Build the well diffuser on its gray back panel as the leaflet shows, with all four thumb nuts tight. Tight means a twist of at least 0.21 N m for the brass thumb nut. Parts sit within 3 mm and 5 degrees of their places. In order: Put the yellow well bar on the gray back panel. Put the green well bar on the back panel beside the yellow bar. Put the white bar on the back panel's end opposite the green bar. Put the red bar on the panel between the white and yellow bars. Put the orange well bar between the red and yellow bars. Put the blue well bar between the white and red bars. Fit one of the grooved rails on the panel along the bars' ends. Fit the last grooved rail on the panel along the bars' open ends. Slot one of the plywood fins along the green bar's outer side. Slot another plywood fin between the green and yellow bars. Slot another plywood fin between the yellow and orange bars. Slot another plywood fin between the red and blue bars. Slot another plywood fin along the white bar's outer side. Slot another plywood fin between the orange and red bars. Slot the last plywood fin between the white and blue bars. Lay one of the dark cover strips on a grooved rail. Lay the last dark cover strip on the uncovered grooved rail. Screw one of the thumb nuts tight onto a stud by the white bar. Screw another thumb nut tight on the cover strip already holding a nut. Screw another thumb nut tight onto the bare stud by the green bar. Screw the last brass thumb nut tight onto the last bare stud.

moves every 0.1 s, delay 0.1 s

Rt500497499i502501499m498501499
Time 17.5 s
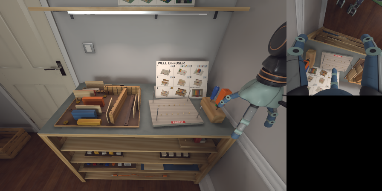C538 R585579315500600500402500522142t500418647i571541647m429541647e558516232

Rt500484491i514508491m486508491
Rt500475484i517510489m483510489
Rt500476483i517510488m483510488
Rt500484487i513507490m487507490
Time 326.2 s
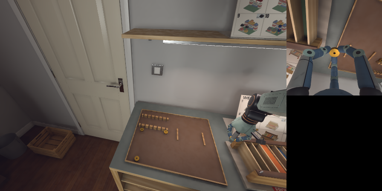C538 R632644334500600501407499537022t500481646i517509646m484510646e587538273

R544494473500491500500
R544493472499491500500
R544494473499491499500t500506497
R544494473500491499500
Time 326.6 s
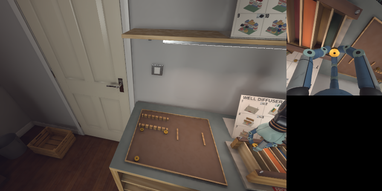C538 R652641322499600501403499523022t500481646i517509646m484510646e596539268

R544494473500492500500
R544493472500492500500
R544494473500491499500
R544494473500491499500
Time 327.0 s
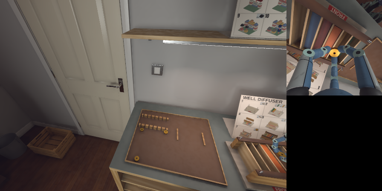C538 R672638310499600501401499510022t500481646i517509646m484510646e605542263

R544495473499491499500
R544495473500491499500
R543495474500492499500
R539497475500493500500
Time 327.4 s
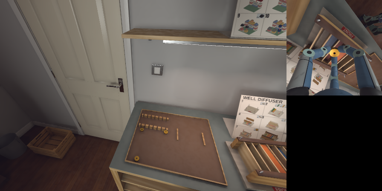C538 R689636300499600501400499498022t500481646i517509646m484510646e616548259

R535500478500493500500
R528502483500494499500
R519504488500496499500
R511506493
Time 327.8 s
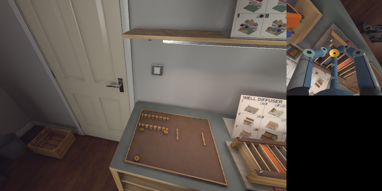C538 R701637292499600501401499489022t500481646i517509646m484510646e624556256

R505506498500499500500
hold
R500500500500500499500
hold
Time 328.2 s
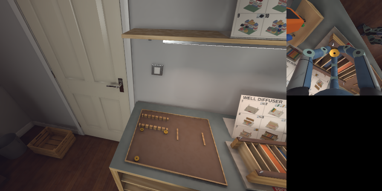C538 R703639291499600501401500489022t500481646i517509646m484510646e625558256

hold
hold
R502507502499500500500
R503514503
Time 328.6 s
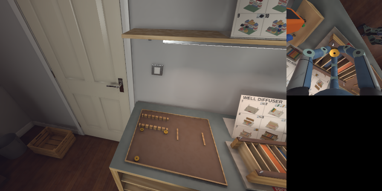C538 R703641292500600500401500489022t500481646i517509646m484510646e626558256

R502516502499500500500
R502513501
R501509501
R500507501
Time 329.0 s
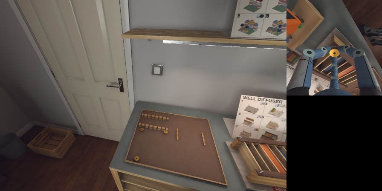C538 R704645292500600500401500489022t500481646i517509646m484510646e627561257

R500506500
R500505499
R500503500
R500501500
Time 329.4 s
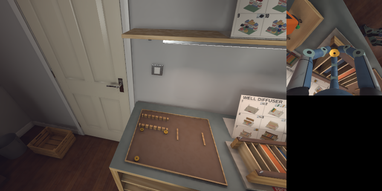C538 R704648292500600500401500489022t500481646i517509646m484510646e627562257

hold
hold
R500502500
R500504500
R500504500
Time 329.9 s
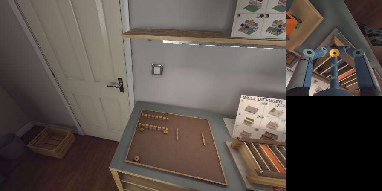C538 R704649292500600500401500489022t500481646i517509646m484510646e627562257

R500503500500503500500
R500501500500521500500
R500501500500541500500
R500501500500549500500i491497496m507495496
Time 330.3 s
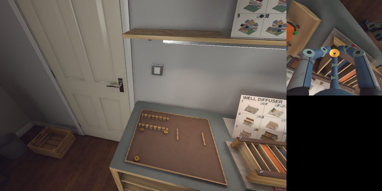C538 R704649292500600500402500521022t500481646i518509646m484510646e628563257

R500501500499550499500i490497496m508494496
R500501500499551499500t500508497i489496495m509493495
R500501500500551500500i489496495
R500501499500550500500
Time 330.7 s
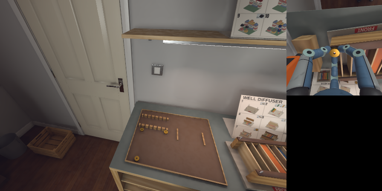C538 R704649292500600499445501583022t500481646i517509646m484510646e628563258

R499501499500551499500
R499501500500550499500
R499500500500550500500
R500500500500551500500
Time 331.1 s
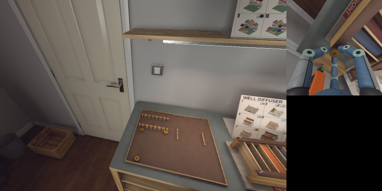C538 R703649292500600498528502596022t500481646i516509646m484510646e627562258

R499501500500551499500
R499501500500551499500
R499501500500551500500
R500501500500550500500
